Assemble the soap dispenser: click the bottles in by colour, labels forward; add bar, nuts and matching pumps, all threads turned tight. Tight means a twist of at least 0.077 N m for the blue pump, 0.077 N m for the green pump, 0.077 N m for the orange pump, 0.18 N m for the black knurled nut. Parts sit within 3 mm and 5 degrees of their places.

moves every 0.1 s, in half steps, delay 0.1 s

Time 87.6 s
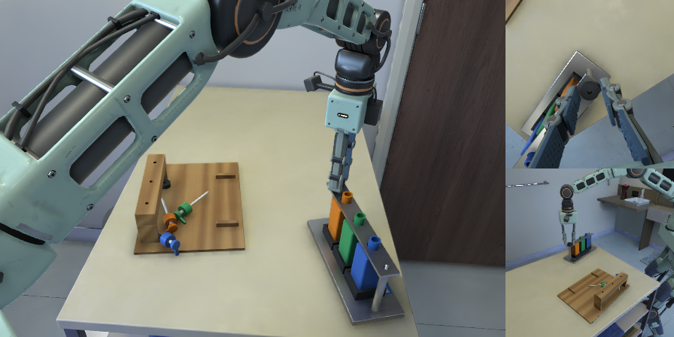C535 R547623419501600501516499599033e496526352

R500500500500388500500
R500500500500388500500
R499500498498388501500e523508484
R500500500498388501500
R501500502500390500500
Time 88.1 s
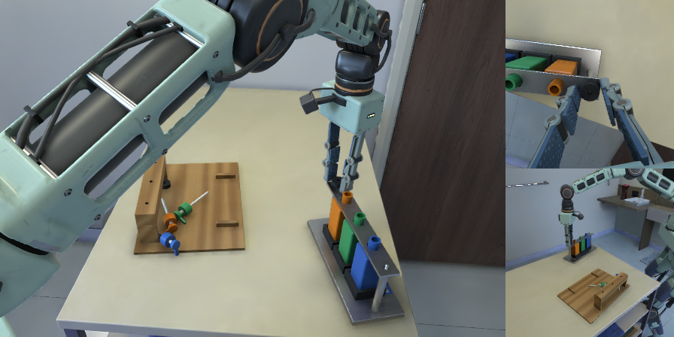C535 R547623419500600500423500564033e501527348

R500500500500390500500
R499500498500388500500
R500500500501388502500
R500500500500390500500
R501500502500388500500
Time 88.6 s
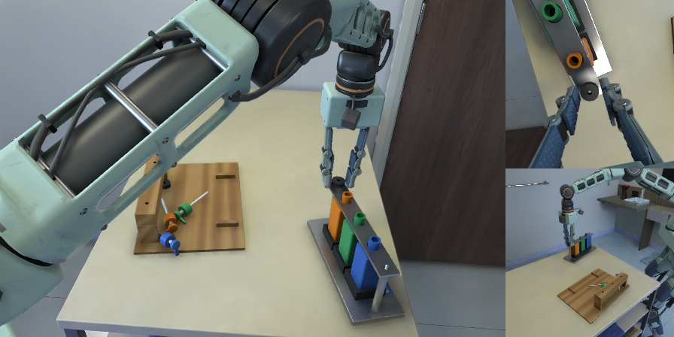C535 R547623419500600501403500476033e505529345

R498500501500390500500
R500502500500390500500e518516487
R500500500500390500500
R500500500500388500500
R499500498500390500500
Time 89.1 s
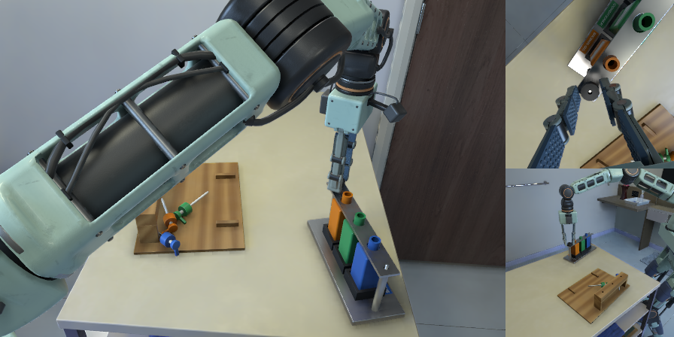C535 R547623419500600500471500404033e509533342

R500500500500388500500
R500500500500388500500
R500500500500396500490
R500502500500436500500
R500500500500486500500
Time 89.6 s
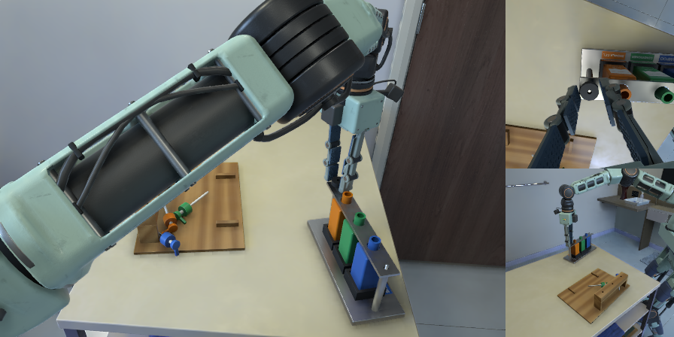C535 R547623419500600500557500418026e511535340

R500500500500546500500
R500500500500594500500e495494503
R500500500500614500496
R500500500500618500500
R500500500500618500500
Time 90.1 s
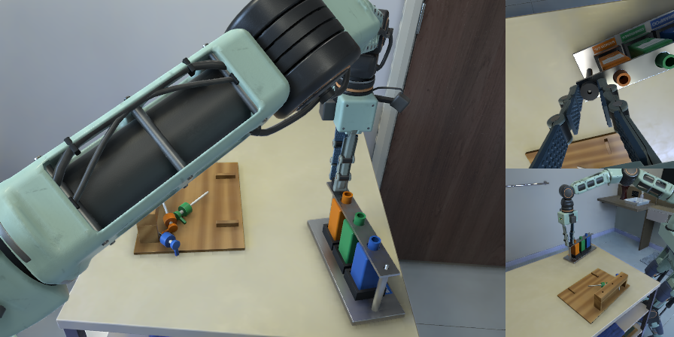C535 R547623419500600500483500402025e509533341

R500500500500618500500
R500500500500618500500
R500500500500618500500
R500500500500616500500
R500500500498616501500e488494511
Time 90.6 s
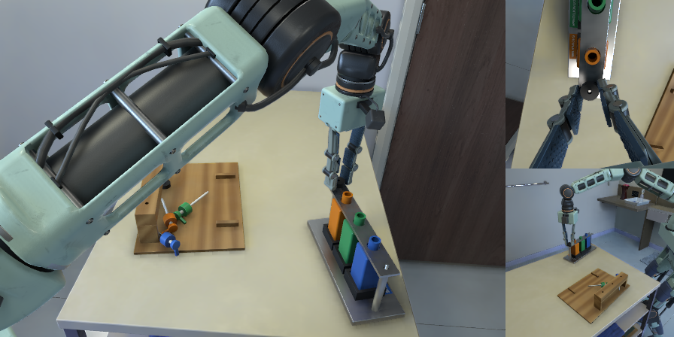C535 R547623419500600501402500481025e505529344

R500500500498618501500
R500500500498618501500
R500500500500618500500
R500500500500618500500
R500500500500618500500
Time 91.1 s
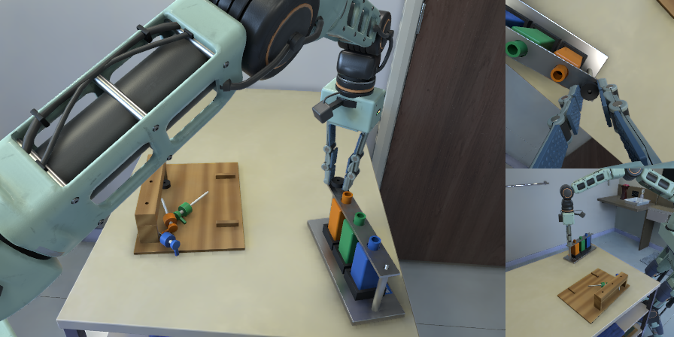C535 R547623419500600501429499571025e501527348

R500500500500618500500
R500500500500616500500e487496509
R500500500500618500500
R500500500500618500500
R500500500498618501500
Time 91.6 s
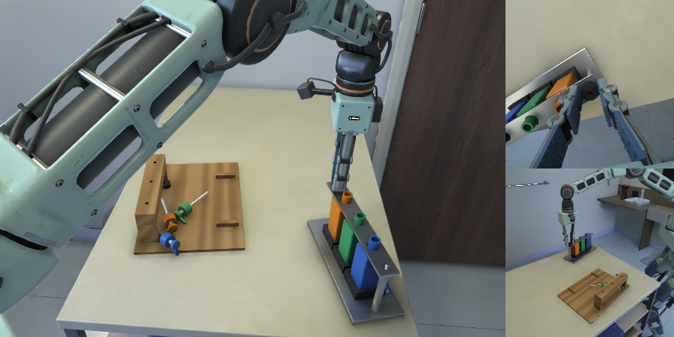C535 R547623419501600501531499595025e496526351

R500500500498616501500
R500500500499616498500
R500500500499618498500
R500500500500612500490
R500500500500582500500
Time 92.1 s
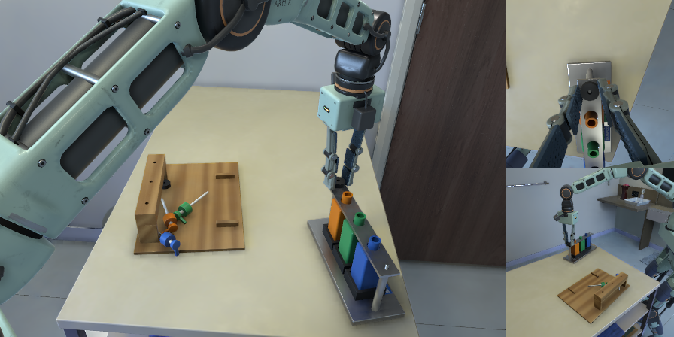C535 R547623419500600500599500512026e491526356

R500500500500550500500
R500500500500532500500
R500500500500524500500
R500500500499514498500
hold
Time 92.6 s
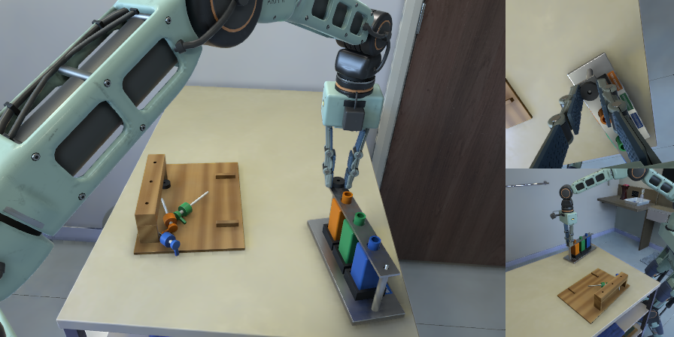C535 R547623419500600500599500490024e490526357

R500500500500502500504
hold
hold
hold
R500500500500514500500
R500500500500524500500
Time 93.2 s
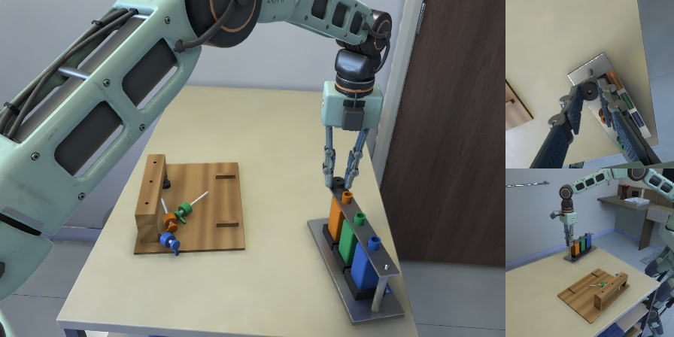C535 R547623419500600500599500484024e489527357

R500500500500528500500
R500500500500526500500
hold
R500500500500508500500
hold
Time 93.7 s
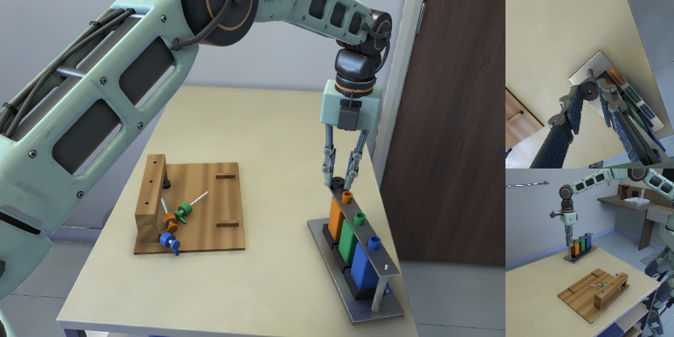C535 R547623419500600500596500472024e489527358

hold
R500500500500504500510
hold
hold
hold
hold
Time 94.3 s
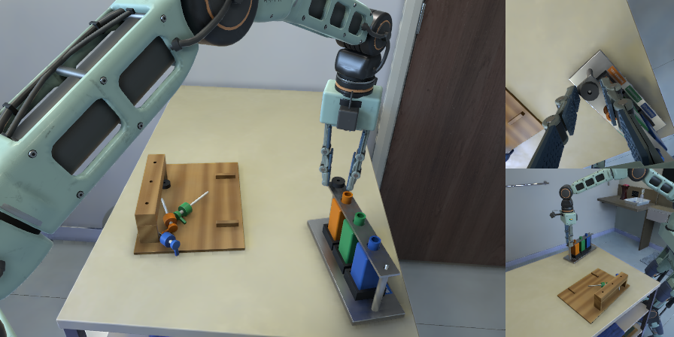C535 R547623419500600500595500470034e489527358

hold
R500484500500498500500
R498468501502496503500
R488456504511484512500
R470458507518470522500
R436482517528458529500
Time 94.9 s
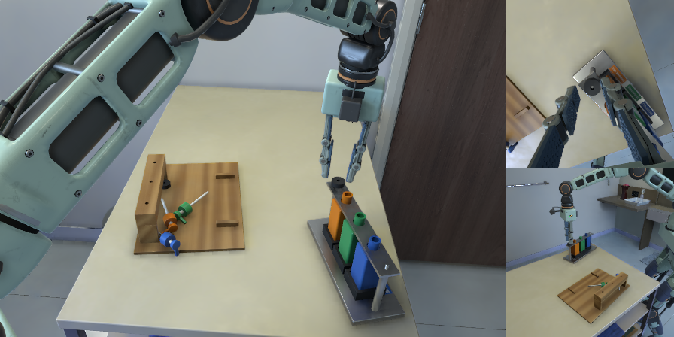C535 R545616419494600505597507478034e491522353

R404516527535452532500e530478456
R387540532541452530500
R383550532544454527500
R378554533546456526500
R378556536549458524500
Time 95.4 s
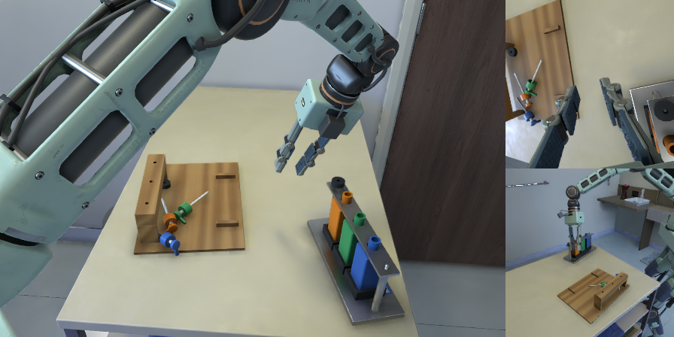C535 R518623427462588529591530527034e499521344

R381556534551462520500
R380556532553464519500
R380554532557468518500
R383554532559472517500e569618475
R399546528554478513500e556624479
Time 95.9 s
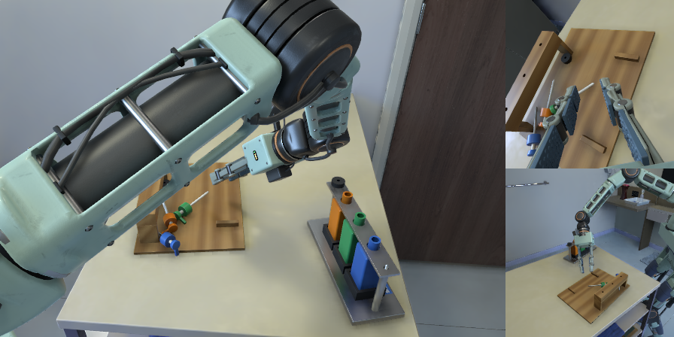C535 R486638436436560548570519569034e515541338

R413540523546482509500e540616484
R438530517532488507500e521588492
R463520510521494505500e510560497
R482510503
R493504500503500500500
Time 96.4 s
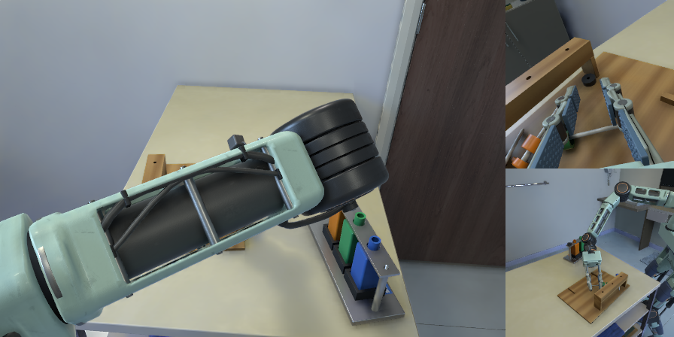C535 R468646441426539555560500580034e521561336

hold
hold
R494506505
R484510512
R469516522
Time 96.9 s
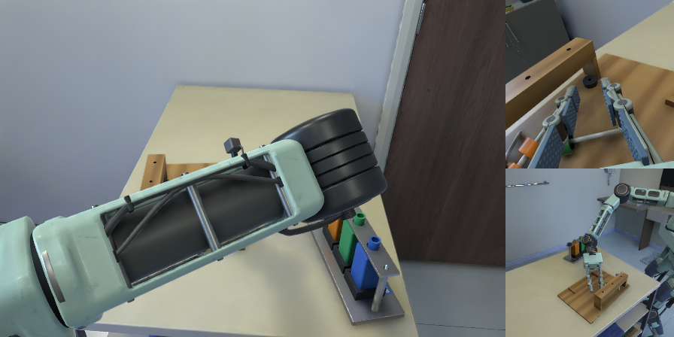C535 R466647443426539555560499580034e520562337

R461520528
R464518526
R478512518
R490506507
hold
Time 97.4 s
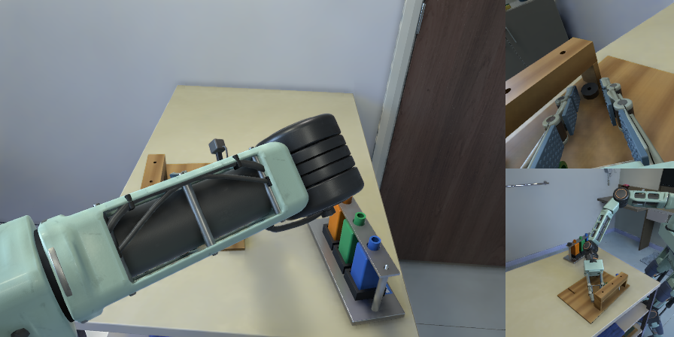C535 R459651448426539555560500580034e517566343

hold
R500500500500500500487
hold
hold
hold
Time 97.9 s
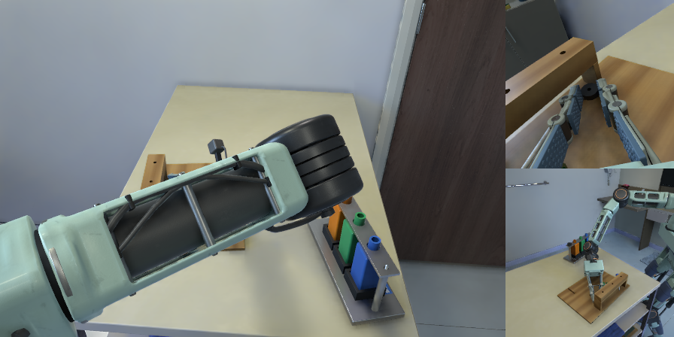C535 R459651447426539555560500580024e517566343

hold
R500500500500500500495
hold
hold
R513496498
R527494493
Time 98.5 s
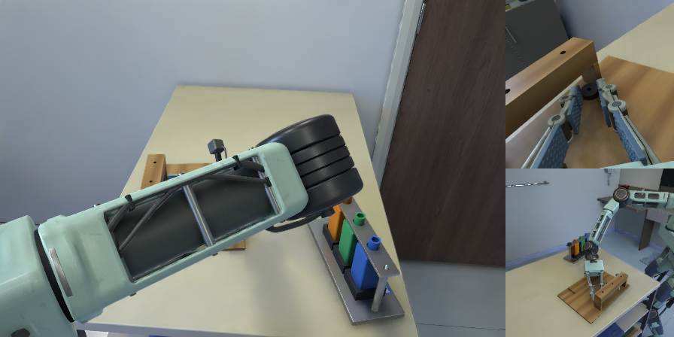C535 R460650447426539555560500580024e517566342

R533498491
R529504492
R518504494
R506502498
hold
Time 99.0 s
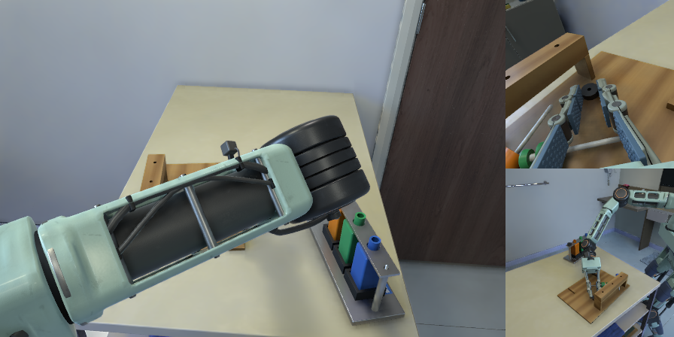C535 R466650446426539555560500580024e518566341

hold
R500500500500500500512
hold
hold
hold
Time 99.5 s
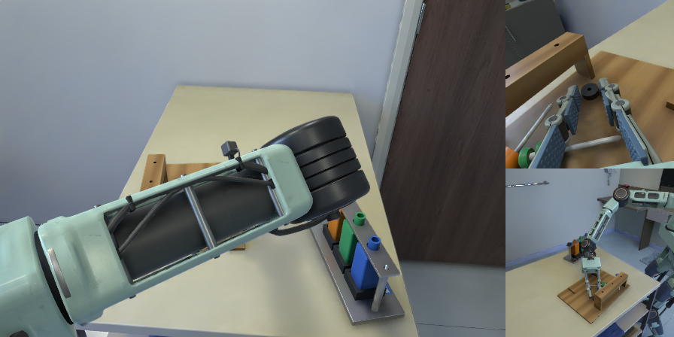C535 R466651446426539555560500580036e518566341

hold
hold
R505494497498498494500
R508490494497496482500
R504486495495490462500
R497484500490482441500
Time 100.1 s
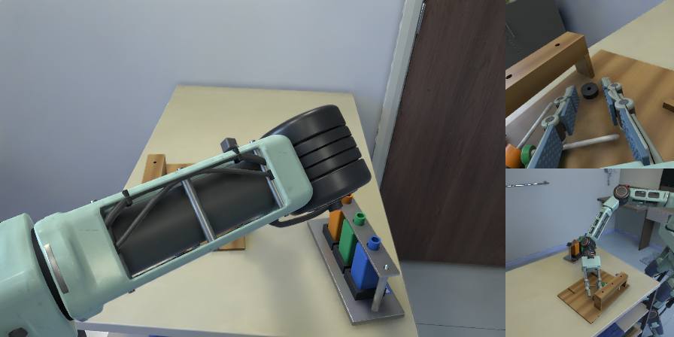C535 R467649445429546553558495581036e516556343

R494480505485474427500
R490480507480468421503
R488482511476462421500
R487482512474460425500
R486482515471462432500
